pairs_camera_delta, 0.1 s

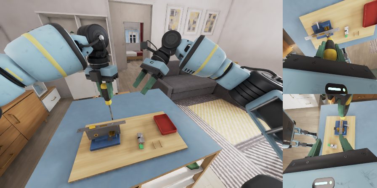R -7 -25 384, -58 81 8, -51 -44 74, 58. L -148 2 403, 2 86 52, 97 12 -22, 29. Base. Camera 508, 0 -86 -51

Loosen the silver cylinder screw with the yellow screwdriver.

R: position x=-1 y=-1 z=-1 rotation rx=+0.1 ry=+0.0 rz=+0.1 | L: position x=-2 y=+9 z=+6 rotation rx=+0.0 ry=+1.2 rz=+1.9 grip=-29 | base forward=+0 left=+0 turn_left=+0.0
